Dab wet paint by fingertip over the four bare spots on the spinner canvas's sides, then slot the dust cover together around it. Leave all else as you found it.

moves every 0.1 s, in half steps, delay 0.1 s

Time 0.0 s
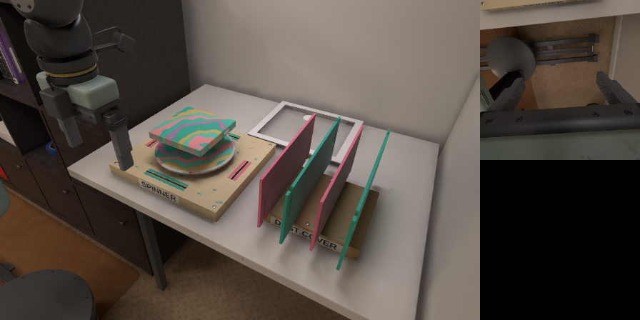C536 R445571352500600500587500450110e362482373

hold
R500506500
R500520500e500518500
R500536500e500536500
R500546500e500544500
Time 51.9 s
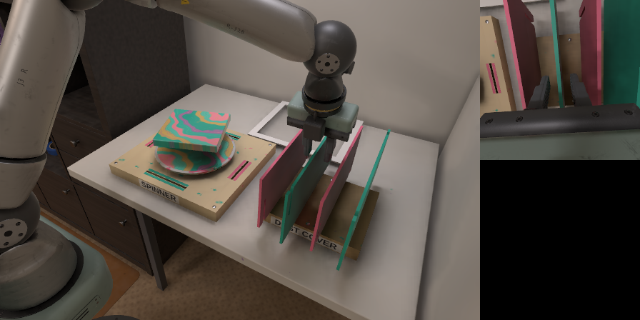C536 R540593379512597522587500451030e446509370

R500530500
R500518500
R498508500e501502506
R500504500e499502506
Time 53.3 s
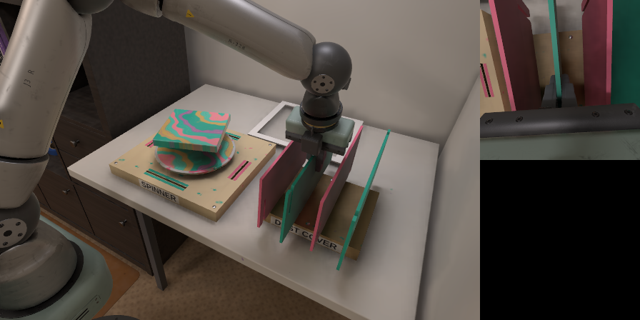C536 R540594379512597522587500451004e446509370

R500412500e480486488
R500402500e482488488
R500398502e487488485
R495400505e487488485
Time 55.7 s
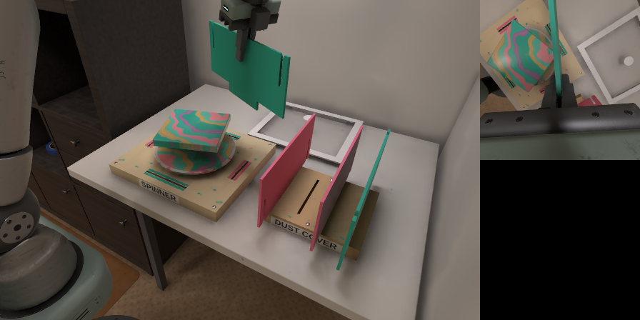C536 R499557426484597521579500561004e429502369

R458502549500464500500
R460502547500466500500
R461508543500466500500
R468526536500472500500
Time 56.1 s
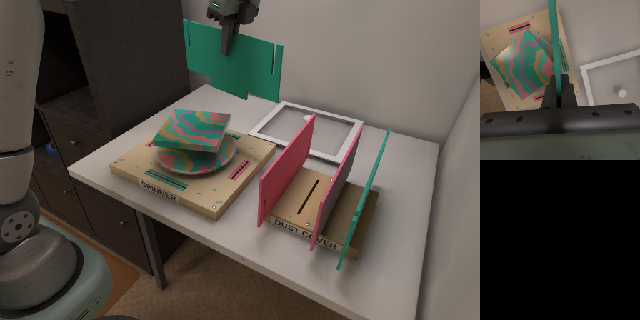C536 R490557436480597516560500580004e429504374

R474546529500480500500
R486570518500490500500
R495586507e497508516
R500592500e498508518
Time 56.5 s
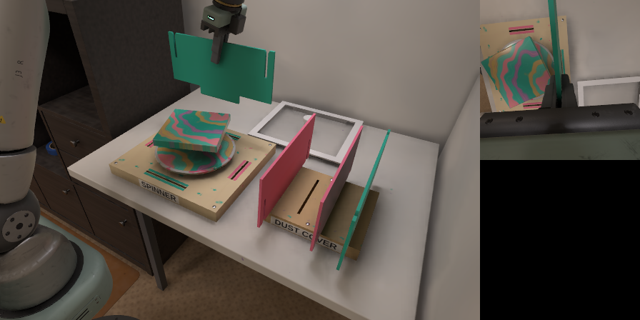C536 R485570442478597513549500587004e428506377

R500588500500500500500
R500572498
R500554498
R500526500
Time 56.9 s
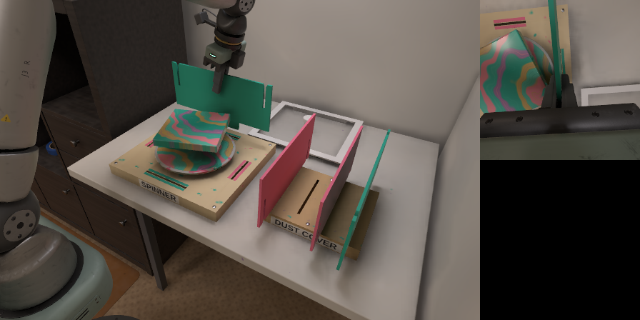C536 R485587441477597513549500587004e429508380

R502508500
hold
hold
R500504500
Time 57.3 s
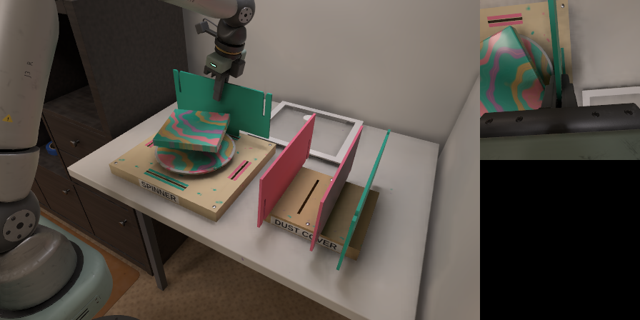C536 R485590441478597513549500587004e430508381

R502508500
R502510500
R500512500
R500512500
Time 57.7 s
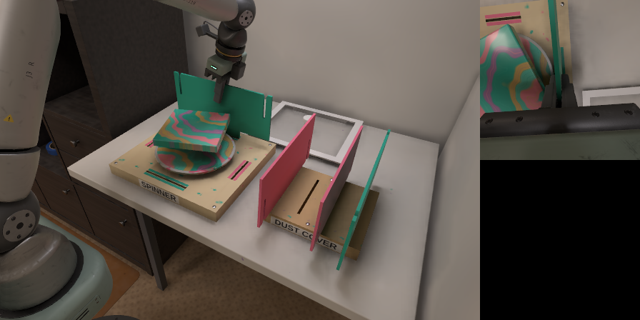C536 R485592441478597513549500587004e430508381

R500512500
hold
hold
hold
R500518500
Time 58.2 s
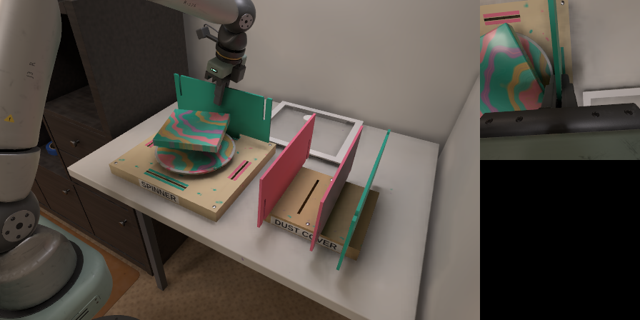C536 R485593441477597513549500587004e430509381

R500530500
R500536502
R500536502
R500528500
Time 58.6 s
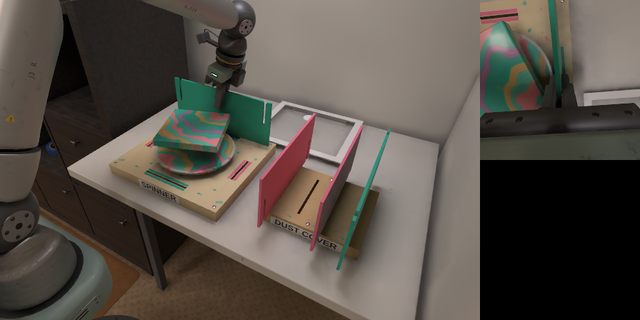C536 R485597441477597513549500587004e431510383

R500518500
hold
hold
R500510500
R500504500500500500526
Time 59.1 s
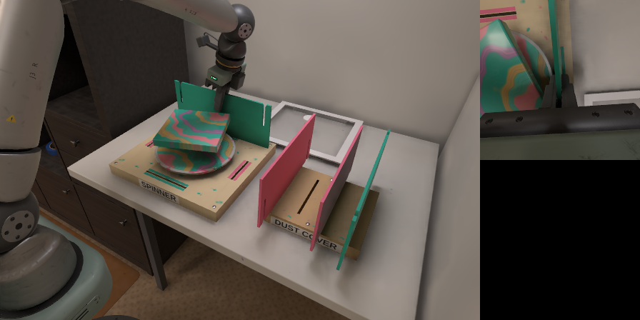C536 R485597441478597513549500587004e431509382

R500502500
hold
hold
R500494500
R500470500
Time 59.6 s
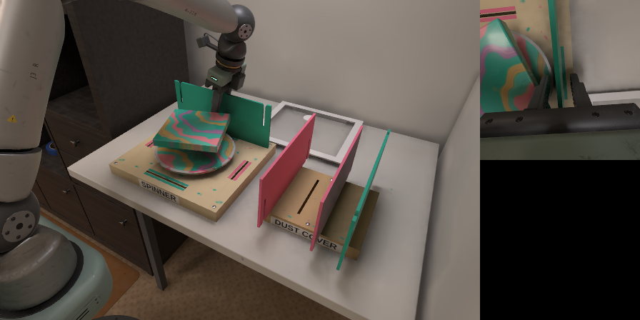C536 R485598441478597513549500587030e431509382

R502440500
R502414498e489488485
R507406493500502500500
R523432476500514500500
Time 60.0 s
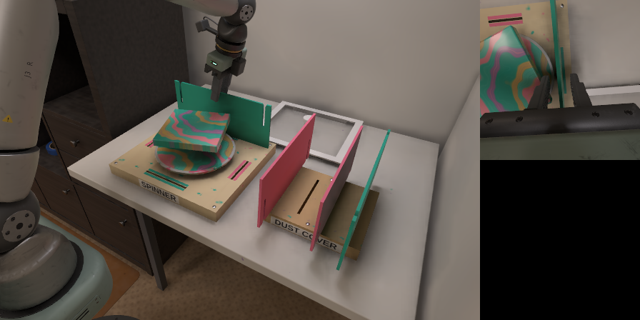C536 R486583441478597513549500587030e429507379

R543464458502526502500
R555488448502534502500
R561498441502536500500
R563502439502536500500
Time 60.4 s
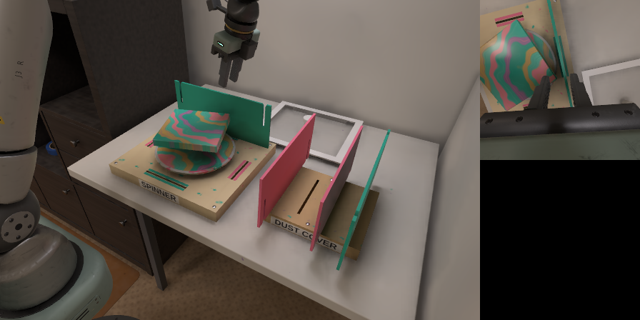C536 R495576432480596518566499575030e431505374

R565502440502538500500
R563502439502538500500e516500491
R564502437502536500500e518502493
R563502439502536500500e522504492
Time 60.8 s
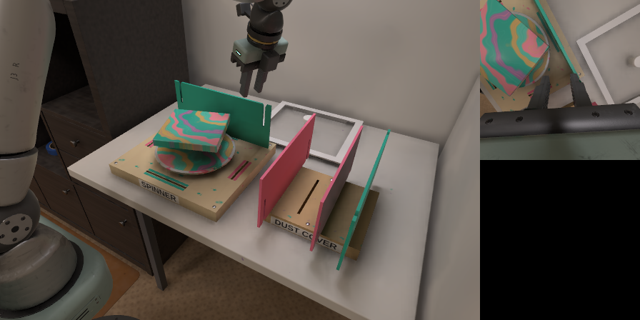C536 R509576418486596525585499553030e435505371

R566502438502538500500e524506493
R563502439502538500500e524508493
R563502439502536500500e528508493
R564502437502536500500e529510496
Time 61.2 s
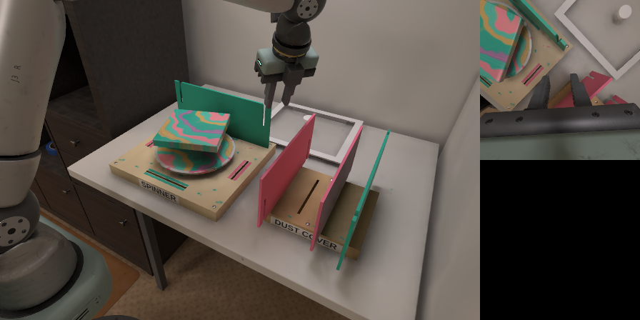C536 R524577405493595529596499527030e441506369

R566502438502536500500
R565502440502536500500
R564500437502538498500
R564500437502538498500
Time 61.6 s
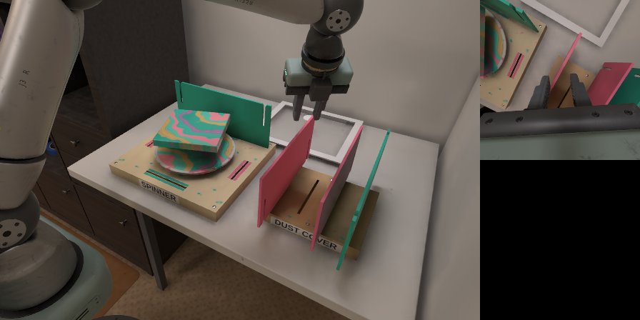C536 R538577391501595532600499500030e448509368

R564502437502536500500
R566504438502536500500e544526496
R564502437502536500500
R558502442502534500500
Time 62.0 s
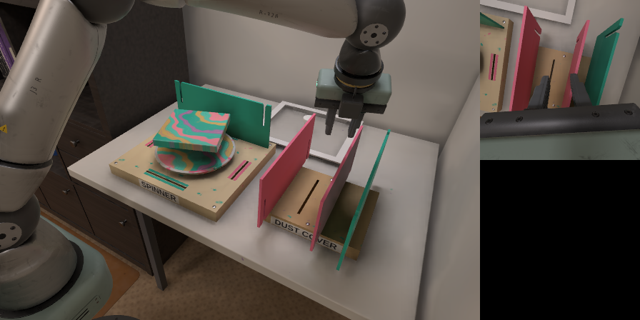C536 R552577377510594532596499472030e458514366

R554502446502532500500
R540500461502524500500
R525500476500514498500
R511500488500506498500
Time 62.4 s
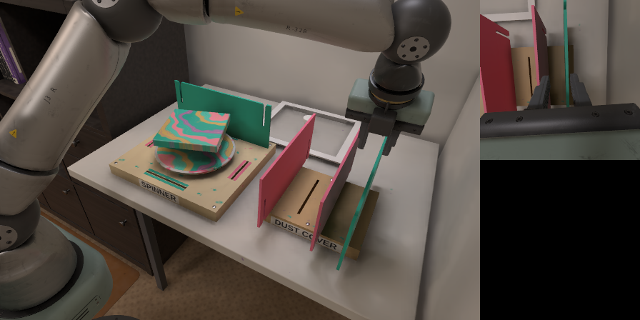C536 R562577367516594530588501452030e464518364

R503502496500502500500
hold
hold
R500522500
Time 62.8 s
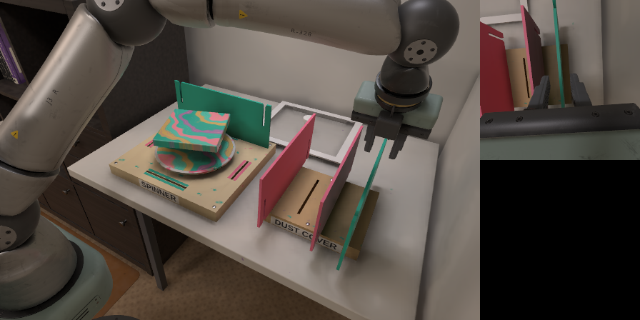C536 R563577366517594530587500451030e464518363

R500548500
R502562500e507512514
R500564500e509514516
R500556500
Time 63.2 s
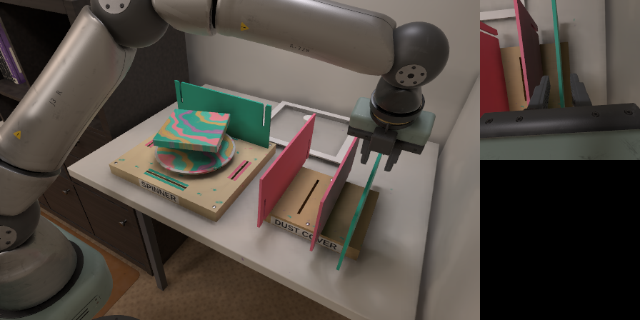C536 R563588366517594530587500451030e466521366

R500542500
R500530500
R498520500
R500510500
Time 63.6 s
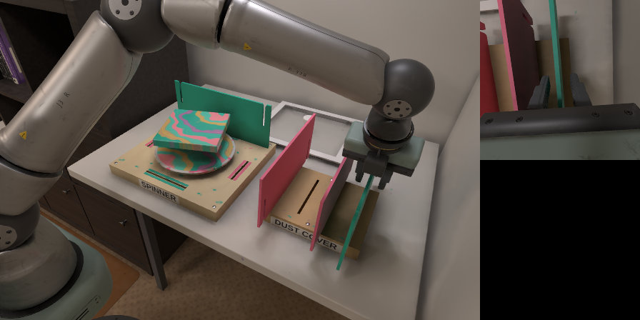C536 R563597366517594530587500451030e467522367

hold
hold
R500498500500500500469
hold
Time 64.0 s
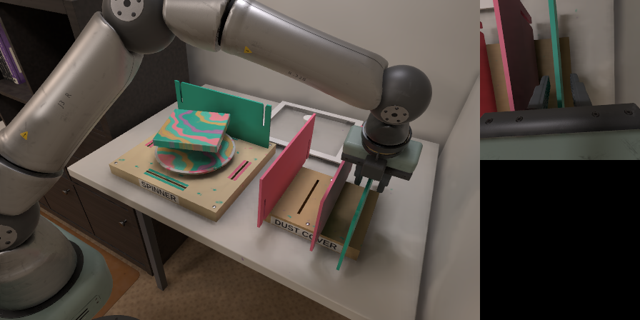C536 R563597366517594530587500451030e467522367

hold
hold
hold
hold
R500476500
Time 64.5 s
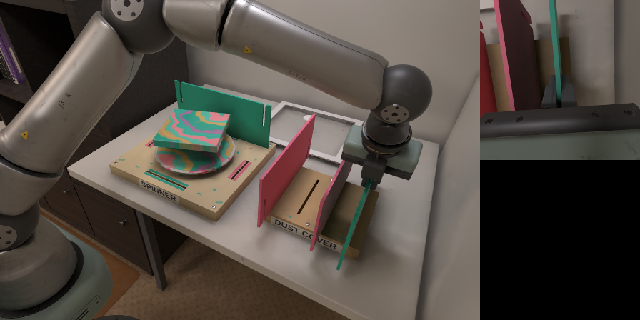C536 R563597366517594530587500451004e467522367

R500448500
R498424498
R500412500
R500402500e492488490
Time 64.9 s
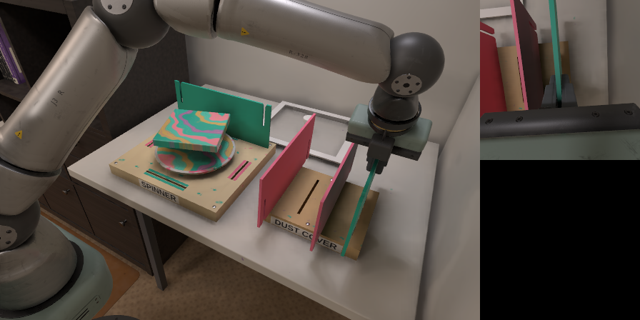C536 R563582366517594530587500451004e465519364

R500400500e494492489
R491400502e493488484
R483406505500498500500e487484485
R462434509500486500500e475476491
